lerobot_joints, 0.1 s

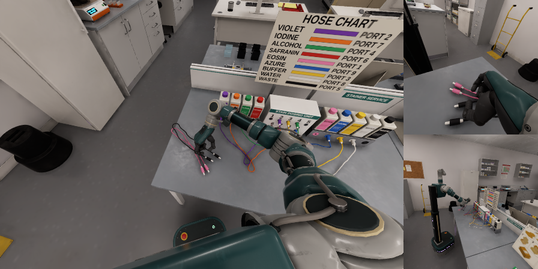R joints 41 36 -54 76 95 -94 -63, 422 -126 879, -44 -10 -89, -20 98 -1, 12, tips 17 28 106, 17 66 108, 6 44 74, -10 40 66, -21 39 59. Torso joints 805. Base. Head -15 56. Camera 122 -22 1514, 54 -14 -83, -26 -97 0
{"j1.pos": 41.3, "j2.pos": 35.6, "j3.pos": -54.2, "j4.pos": 76.3, "j5.pos": 95.3, "j6.pos": -93.5, "j7.pos": -62.9, "grip.pos": 12, "thumb_x.pos": 17.4, "thumb_y.pos": 28.1, "thumb_z.pos": 106.2, "index_x.pos": 17.3, "index_y.pos": 66.3, "index_z.pos": 107.5, "middle_x.pos": 6.5, "middle_y.pos": 43.8, "middle_z.pos": 74.3, "ring_x.pos": -10.1, "ring_y.pos": 40.2, "ring_z.pos": 66.1, "little_x.pos": -21.4, "little_y.pos": 39.0, "little_z.pos": 59.3, "t1.pos": 804.7, "forward.pos": 0.0, "left.pos": 0.0, "turn_left.pos": 0.0, "pan.pos": -15.0, "tilt.pos": 56.1}

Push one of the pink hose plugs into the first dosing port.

{"j1.pos": 39.4, "j2.pos": 36.9, "j3.pos": -54.1, "j4.pos": 78.6, "j5.pos": 95.1, "j6.pos": -92.3, "j7.pos": -62.6, "grip.pos": 18, "thumb_x.pos": 16.4, "thumb_y.pos": 22.1, "thumb_z.pos": 106.2, "index_x.pos": 16.3, "index_y.pos": 72.3, "index_z.pos": 107.6, "middle_x.pos": 5.7, "middle_y.pos": 43.5, "middle_z.pos": 74.3, "ring_x.pos": -9.7, "ring_y.pos": 40.2, "ring_z.pos": 66.5, "little_x.pos": -21.0, "little_y.pos": 39.0, "little_z.pos": 58.5, "t1.pos": 804.6, "forward.pos": 0.1, "left.pos": -0.1, "turn_left.pos": 0.0, "pan.pos": -15.0, "tilt.pos": 56.1}
